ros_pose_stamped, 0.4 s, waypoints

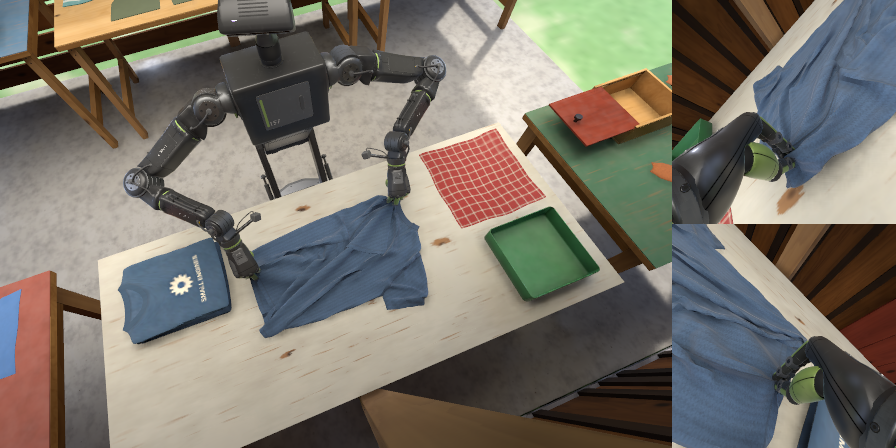R 456 -274 74, 1 1 -100, 99 15 1, 0, tips 14 39 124, 23 47 125, 6 49 125, -10 43 56, -22 42 51. L 374 261 61, 1 0 -100, -96 27 -1, 0, tips 15 -35 125, 25 -49 125, 6 -51 125, -10 -43 56, -22 -42 51. Base. Camera 886 -105 1138, -42 12 -90, 36 93 -4
right_pose: {position: {x: 0.4564, y: -0.2735, z: 0.0736}, orientation: {x: -0.654, y: -0.757, z: -0.005, w: 0.001}}
right_gripper: {position: 0.0000}
right_thumb: {thumb_x: 0.0143, thumb_y: 0.0387, thumb_z: 0.1244}
right_index: {index_x: 0.0235, index_y: 0.0472, index_z: 0.1247}
right_middle: {middle_x: 0.0063, middle_y: 0.0493, middle_z: 0.1250}
right_ring: {ring_x: -0.0100, ring_y: 0.0431, ring_z: 0.0557}
right_little: {little_x: -0.0219, little_y: 0.0419, little_z: 0.0510}
left_pose: {position: {x: 0.3740, y: 0.2614, z: 0.0612}, orientation: {x: -0.605, y: 0.797, z: -0.004, w: 0.004}}
left_gripper: {position: 0.0000}
left_thumb: {thumb_x: 0.0154, thumb_y: -0.0353, thumb_z: 0.1253}
left_index: {index_x: 0.0247, index_y: -0.0491, index_z: 0.1254}
left_middle: {middle_x: 0.0059, middle_y: -0.0506, middle_z: 0.1250}
left_ring: {ring_x: -0.0105, ring_y: -0.0426, ring_z: 0.0559}
left_little: {little_x: -0.0219, little_y: -0.0419, little_z: 0.0511}
base: {forward: 0.0000, left: 0.0000, turn_left: 0.000}

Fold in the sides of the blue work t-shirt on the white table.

right_pose: {position: {x: 0.4579, y: -0.2820, z: 0.1188}, orientation: {x: -0.669, y: -0.743, z: -0.019, w: -0.010}}
right_thumb: {thumb_x: 0.0206, thumb_y: 0.0776, thumb_z: 0.1030}
right_index: {index_x: 0.0174, index_y: 0.0296, index_z: 0.1160}
right_middle: {middle_x: 0.0039, middle_y: 0.0316, middle_z: 0.1135}
right_ring: {ring_x: -0.0102, ring_y: 0.0434, ring_z: 0.0554}
right_little: {little_x: -0.0215, little_y: 0.0415, little_z: 0.0511}
left_pose: {position: {x: 0.3955, y: 0.2692, z: 0.0921}, orientation: {x: -0.630, y: 0.776, z: -0.013, w: 0.015}}
left_thumb: {thumb_x: 0.0201, thumb_y: -0.0772, thumb_z: 0.1033}
left_index: {index_x: 0.0168, index_y: -0.0290, index_z: 0.1153}
left_middle: {middle_x: 0.0044, middle_y: -0.0331, middle_z: 0.1139}
left_ring: {ring_x: -0.0106, ring_y: -0.0423, ring_z: 0.0560}
left_little: {little_x: -0.0215, little_y: -0.0419, little_z: 0.0510}
